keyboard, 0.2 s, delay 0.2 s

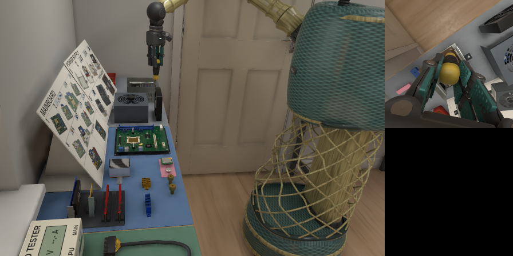R -146 436 1542, 1 100 0, -64 1 -77, 28. Base. Camera 638, 3 45 89, 100 -7 0

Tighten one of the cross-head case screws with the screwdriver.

> d2 f1 s1 e14 x27
